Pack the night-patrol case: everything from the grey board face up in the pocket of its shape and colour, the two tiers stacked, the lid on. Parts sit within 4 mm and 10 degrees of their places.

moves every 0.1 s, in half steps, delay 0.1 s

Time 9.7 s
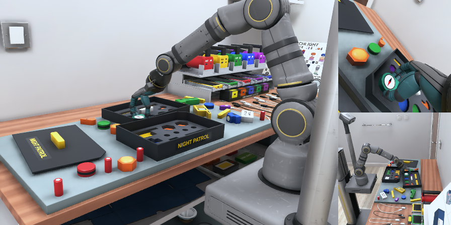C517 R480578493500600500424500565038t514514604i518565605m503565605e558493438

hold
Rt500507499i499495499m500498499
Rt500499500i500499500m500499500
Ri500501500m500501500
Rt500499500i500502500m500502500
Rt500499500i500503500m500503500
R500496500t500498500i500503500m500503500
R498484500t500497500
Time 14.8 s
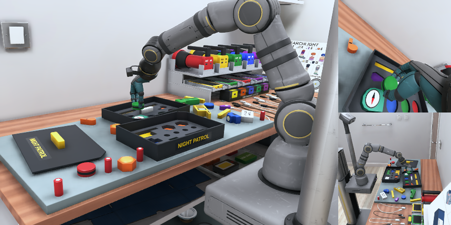C517 R480569502500600500457500590035t513515605i518562605m503562605e552494435

R590534560500512500500
R562538543500508500500
R532530523
hold
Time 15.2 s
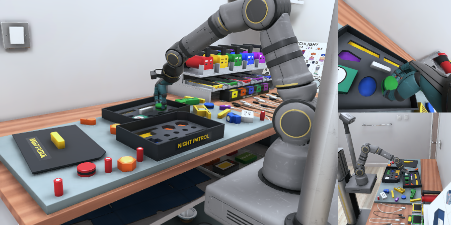C517 R497574513500600500464500593035t513515605i518562605m503562605e557493437

hold
R500498500
R500498500
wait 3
R500500500
hold
hold
R500500502498502500500
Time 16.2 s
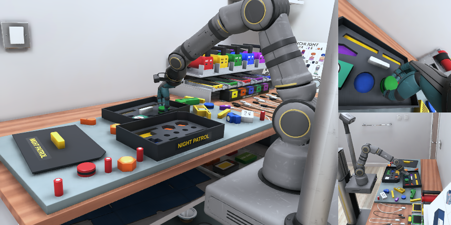C517 R499576514500600500465500594035t513515605i518562605m503562605e557494438

R498500502496502502500
R498502502
R500504502
R500506502
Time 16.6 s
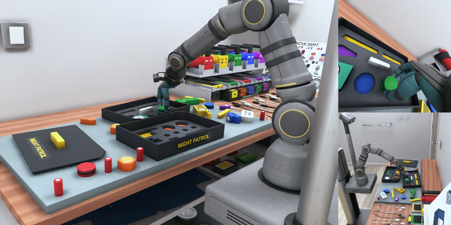C517 R498576515499600499465501594035t513515605i518562605m503562605e556494439

R502508502
R500510502
R500510500
R500510500
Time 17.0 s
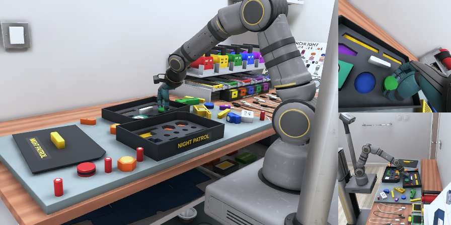C517 R498577515499600498466501594035t513515605i518562605m503562605e556494439

hold
hold
hold
Rt500507499i499496499m500498499
Rt499500500i500499500m500499500
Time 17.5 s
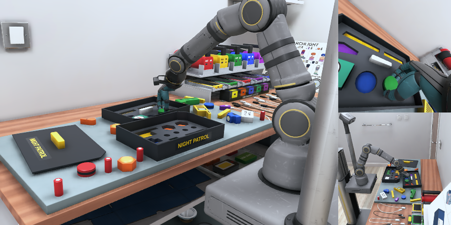C517 R498578515499600499465501594035t513515605i518562605m503562605e555494439

Rt500499500i500501500m500501500
R500498502t500499500i500502500m500502500
Rt500498500i500502500m500503500
R500496502t500498500i500503500m500504500
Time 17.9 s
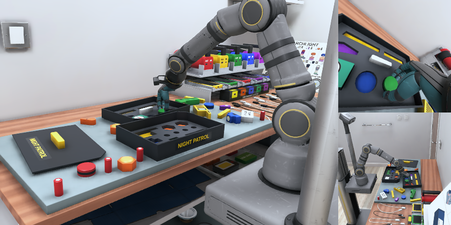C517 R498578515499600499465501594038t512513605i518564605m503563605e555494439

R502484502t500495500i500506500m500506500
R504468504i500505500
R517458514
R535458531t500499500
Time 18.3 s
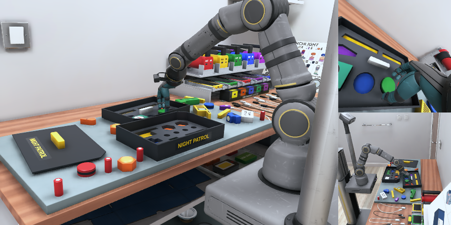C517 R499575515499600498465501594048t512509605i518569605m503569605e556494439

R565472554500502500500
R587486572
R608496589500504500500
R615498596502504500500
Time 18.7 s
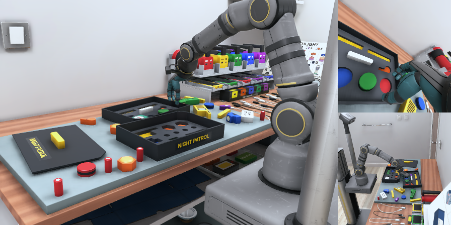C517 R510571524499600498466501594049t512508605i518570605m503570605e561493440

R621500599502504498500
R619500598502504498500
R613500592502504498500
R600500581
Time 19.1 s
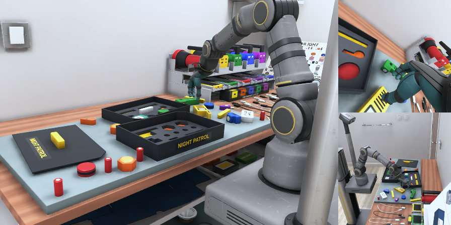C517 R530571541500600499469501595049t512508605i518570605m503570605e566494448

R576500561
R550500542500502500500
R526500522
hold
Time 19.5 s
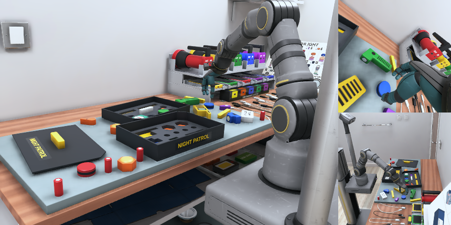C517 R543571552500600499470501595049t512508605i518570605m503570605e570497455

hold
hold
R500514500
R500528502
R500540502
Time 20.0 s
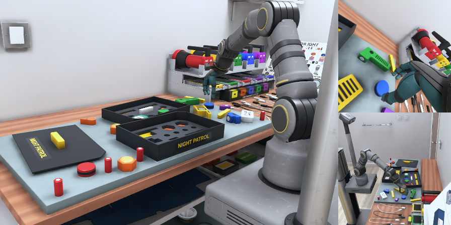C517 R544571552500600499470500595049t512508605i518570605m503570605e570498456

R500540502502500500500
R500534500
R500528500t500502500i500497500m500497500
R500522500t500504500i500495500m500495500
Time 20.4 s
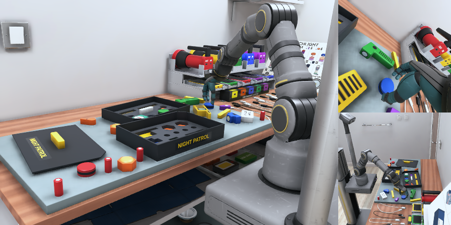C517 R544578552500600500470500595049t512508605i518570605m503570605e570499458

R500516502
R500510500t500504500i500495500m500495500
Rt500504500i500495500m500495500
Rt500504500i500495500m500495500
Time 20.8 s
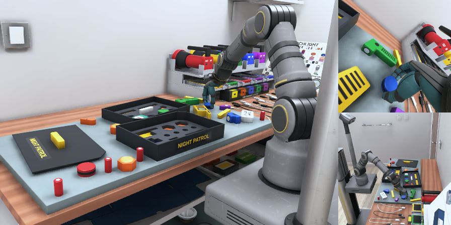C517 R544581552500600500470500595041t512512605i518565605m503565605e570500459

R498496500t500501500i500498500m500495500
R491484495t500502500m501500500
R483466486t501508498i499496499m501499499
R459442464t501514498i499493499m500498499
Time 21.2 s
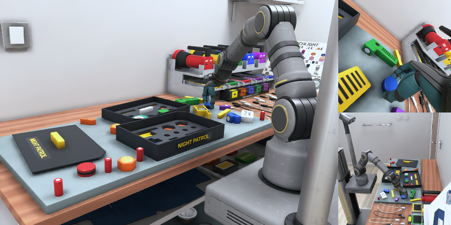C517 R543581552500600500470500595037t512512605i518562605m503561606e570500459

R434430440498498500500t501515497i499492498m500496498
R404442416i500490499m500494499
R387466400500496500500i500490498
R376486393500496500500
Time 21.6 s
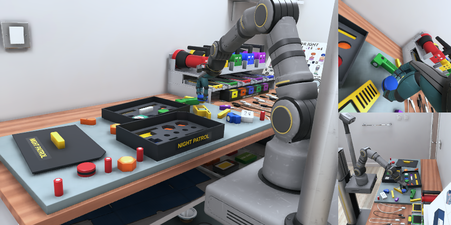C517 R534570543500600500469500595035t513515604i518562605m503562605e567495450

R374496389t501514498
R374500389498496500500
R375502389
R382510394
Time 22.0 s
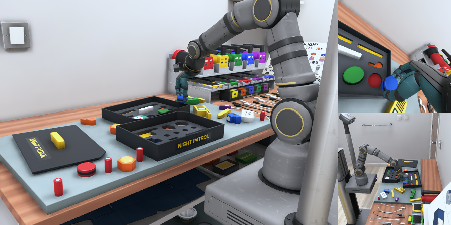C517 R512569524500600500467500595035t513514605i518561605m503561605e562492439

R393522403500498500500
R417534427
R443538451
R472530474498498500500
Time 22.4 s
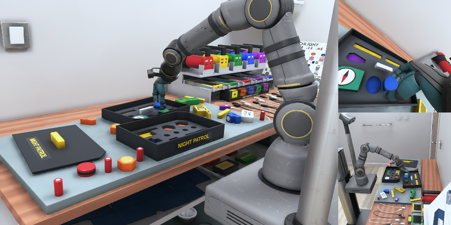C517 R493572507500600500466500594035t513514605i518561605m503561605e557493434

hold
R498504498
hold
hold
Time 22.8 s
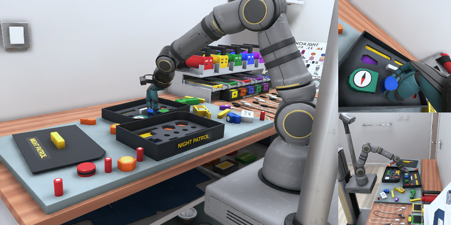C517 R489576503500600500465500594035t513514605i518561605m503561605e554494434

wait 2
R502500504
R503502506502502502500
R503504506
R500506504
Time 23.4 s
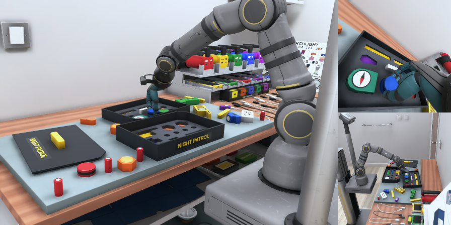C517 R490576504500600500466500594035t513514605i518561605m503561605e554494434

R500508500
R500510500
R500510500
R500510502
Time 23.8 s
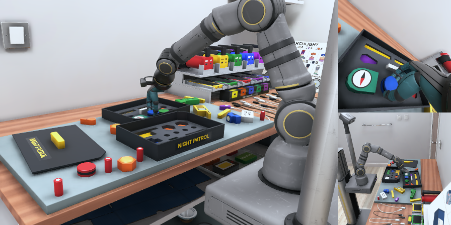C517 R489577504499600501466499594035t513514605i518561605m503561605e554494434

R500508502
hold
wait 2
R502500500500498500500t500508499i500495499m500497499
Rt500501500i500499500m500499500
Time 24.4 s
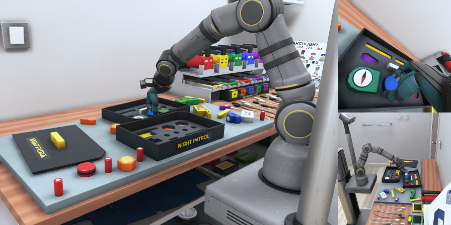C517 R489578504499600501466499594034t513514605i518561605m503561605e553494435

Rt500499500i500501500m500501500
R500500502t500498500i500502500m500502500
Rt500498500i500502500m500503500
R498496500t500497500i500503500m500503500
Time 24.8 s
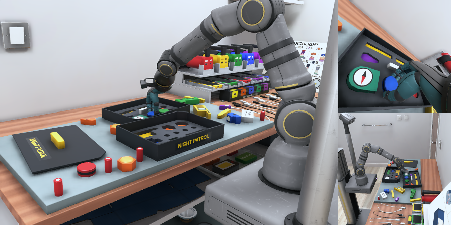C517 R490578504500600500465499594038t513512605i518563605m503562605e553494435

R493482495500498500500t500494500i500506500m500507500
R487468485500494500500t500498500i500503500m500503500
R469458463500486500500t500498500i500504500m500504500
R446458437500476500500t500501500
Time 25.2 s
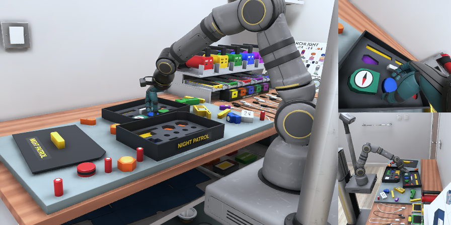C517 R488576503500600501464499593047t513508605i518568605m503568605e554494434

R423470409500466500500i499502500
R408484392500460500500
R406496388498458498500
R412500397498462498500
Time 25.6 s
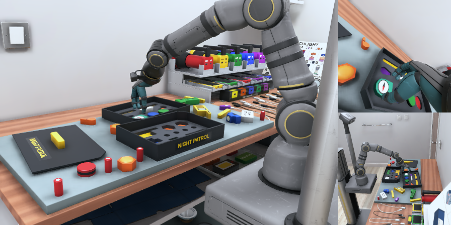C517 R477571490500600501448499586048t513509605i518569605m503569605e555493431

R435500422498470500500
R455500448500480502500
R478500474500490502500
hold
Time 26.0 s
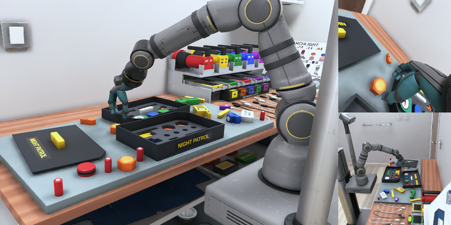C517 R464571474500600500433500574048t513509605i517570605m503569605e552494430

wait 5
R502498502
hold
hold
hold
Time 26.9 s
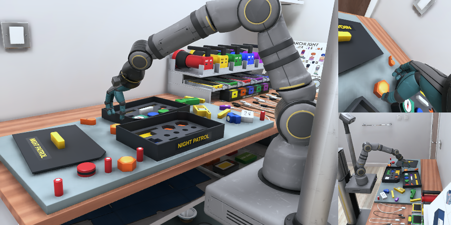C517 R463571473500600500431500573048t513509605i517570605m503569605e551494430

R502514502
R502526502
R502536502
R500534502
R500530502
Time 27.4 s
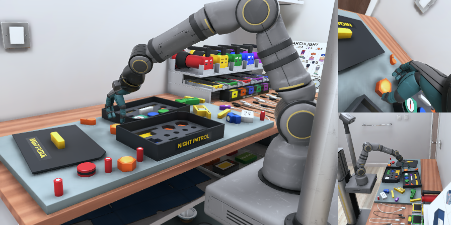C517 R463574473500600500431500573048t513509605i517570605m503569605e550495430

R500526502t500503500i500497500m500497500
R500520502t500505500i500495500m500495500
R500514500m500495500
R500508500t500504500i500495500m500495500
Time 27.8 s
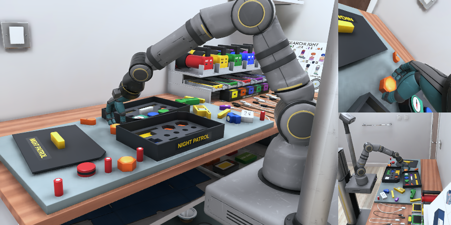C517 R463579473500600500431500573044t513511605i517567605m503567605e548496430

Rt500504500i500495500m500495500
R502500502t500504500i500495500m500495500
R502498502t500501500i500499500m500499500
R502484502t500506499i500497499m500498499
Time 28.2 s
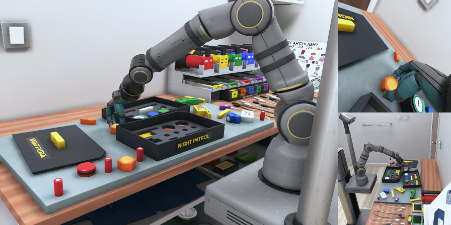C517 R463580473500600500431500573036t513514605i517563606m503562606e547496430

R504466502t501512498i500494499m500497499
R516438503500510500500t501515497i500492498m501496498
R533422505500524500500
R565432510500550500500t501514497i500490498m500494498
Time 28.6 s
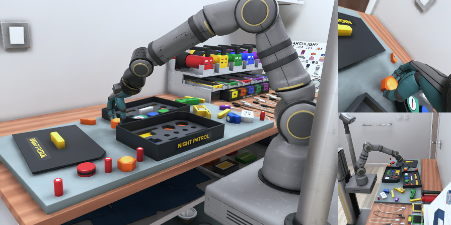C517 R465574473500600500433500575035t513515605i518562605m503563605e550495429

R594458514498572500500
R618482517498590500500
R628494519500598500500
R630498518500598498500
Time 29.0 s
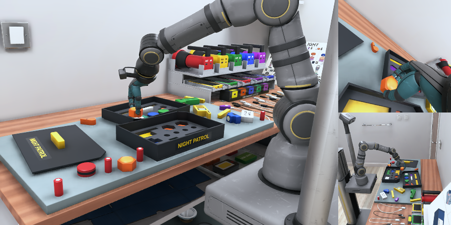C517 R480566475499600499470500595034t513515604i518562605m503562605e559491426

R622502517500592498500
R598516513500574498500
R569534510500554498500
R537546507500530498500
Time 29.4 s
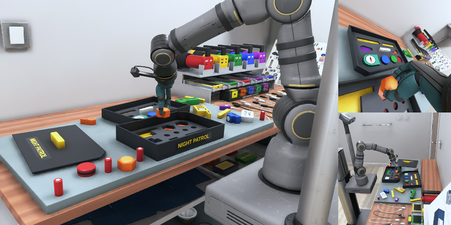C517 R500567478499600500521500598034t513515604i518562605m503562605e565489425

R516546505
R504532504
R500516502
hold
